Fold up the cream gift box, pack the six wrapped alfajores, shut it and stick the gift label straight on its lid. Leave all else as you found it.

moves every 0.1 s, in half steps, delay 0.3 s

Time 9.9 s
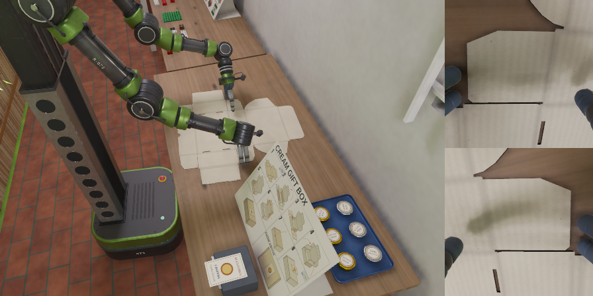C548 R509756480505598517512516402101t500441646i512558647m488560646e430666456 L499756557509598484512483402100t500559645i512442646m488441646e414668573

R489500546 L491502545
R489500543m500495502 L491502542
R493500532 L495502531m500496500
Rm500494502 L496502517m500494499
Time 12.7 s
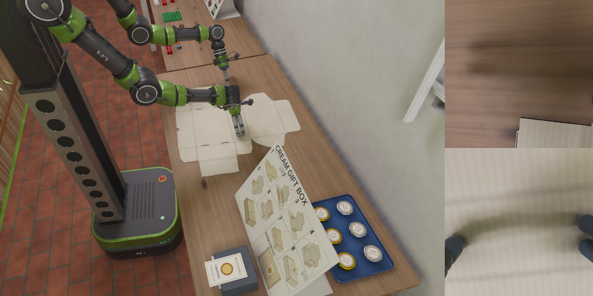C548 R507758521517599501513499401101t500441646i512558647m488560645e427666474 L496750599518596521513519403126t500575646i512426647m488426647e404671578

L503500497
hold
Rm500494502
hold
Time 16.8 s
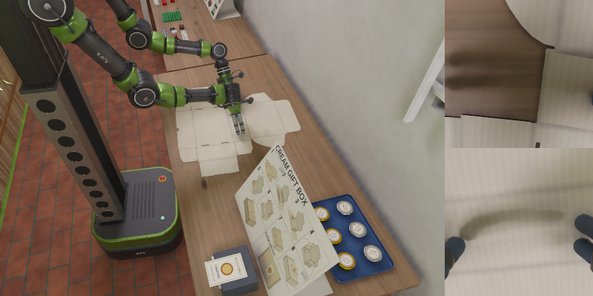C548 R506754520517599502513500401098t500442646i512557647m488557647e423668473 L500755564520598508515505401126t500574645i512426647m488426647e405671571

hold
R499498498 Lt500500501
hold
R478500495500500503500 L486490502
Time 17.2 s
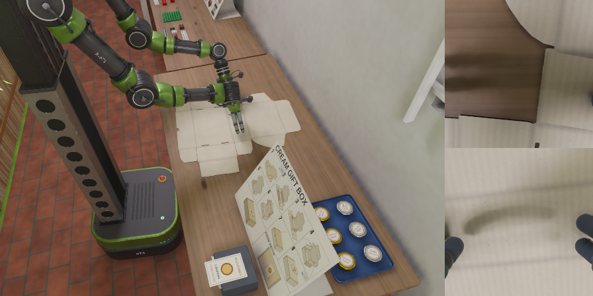C548 R506753520517599502513500401099t500441646i512558647m488558647e423668473 L500756564521598506515503401126t500575645i512426647m488426647e405671571

R443502488500500506500 L469456503
R408502481498498510500 L444436511
R386500477498498513500 L415442520
R381500478498500513500 L394466533501500504500
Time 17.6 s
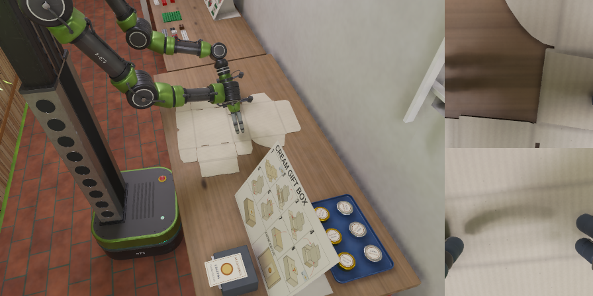C548 R504753520516599502513500401099t500441646i512558647m488558647e420670472 L499755564520598507514504401126t500575646i512426647m488426647e402672570

R383502477499500514500 L387488544499500511500t500500499
R385502480499500514500 L392498558499500517500
R387504478499498514500 L398506566497498524500
R387504478498498513500 L402508570496498527500
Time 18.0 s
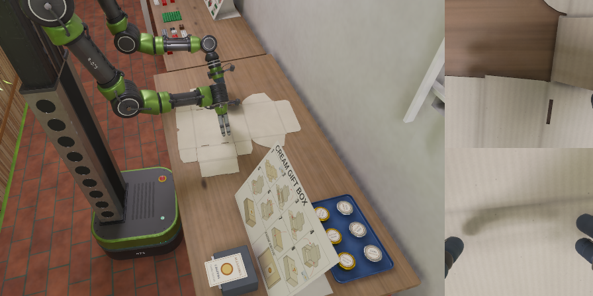C548 R488753517510600501513500401099t500441646i512558647m488558647e408674467 L488747567520598508514506401126t500575646i512426647m488426647e389675570

R386504477498498513500 L402508573496498529500
R391506480498500513500 L397508567499498527500
R402514481499500511500 L391508554505498525500
R427524486499500508500 L385510532513498518500
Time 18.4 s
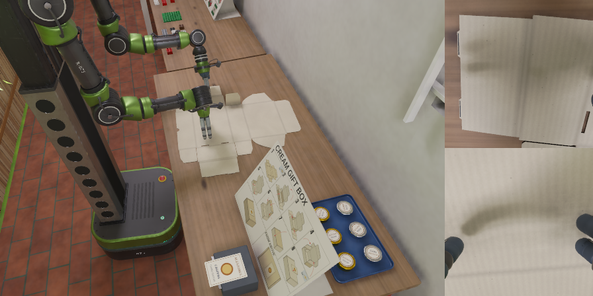C548 R468754514502600500514500401099t500441646i512558647m488558647e393677461 L470747578508599507514505401126t500575645i512426647m488426647e380677570

R458534491 L380510510520500514500
R483532496 L399508499521500509500
R496522498 L438504495
R496520495
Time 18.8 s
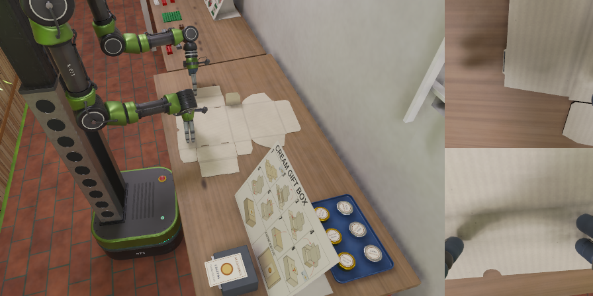C548 R451756511496600499514500401099t500441646i512558647m488558647e382677456 L451749588494599509515509402126t500575645i512426647m488426647e373677568

hold
Rt500499500
hold
hold
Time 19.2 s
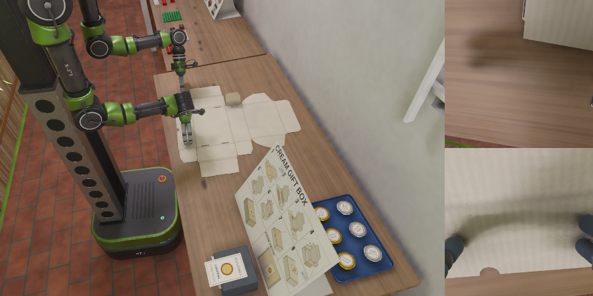C548 R449758511496600499514499401100t500442646i512559646m488558647e381677456 L438749588491598517514519403126t500575645i512426647m488426647e363676564

Ri500498501 L501510504508500501500
L501518507515500503500
L501524504520500504500
Rt500498500 L502520499518500503500
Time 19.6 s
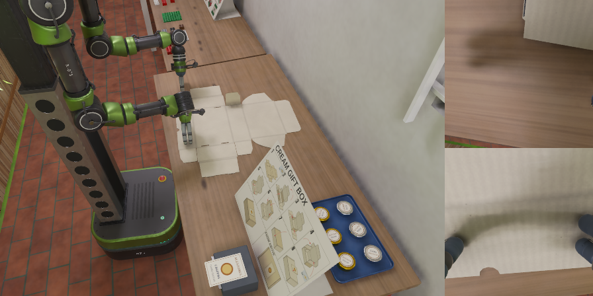C548 R449758511496600499514499401100t500441646i512559646m488558647e381677456 L438750588491598518514519403126t500575645i512426647m488426647e363676564

L502514490515500503500
L501506483
Ri500498502 L501504483506500500500t500501500
L500506484
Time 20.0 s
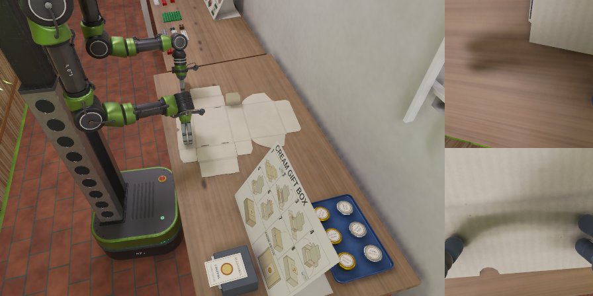C548 R449758511496600499514499401100t500441646i512559646m488558647e381677456 L438753590489596527514528405126t500575645i512426647m488426647e362676564

L501506489t500505499
L500504494t500506498
L500500497498500501500t500507497
Ri500497502 L498496501490500501500t500508497
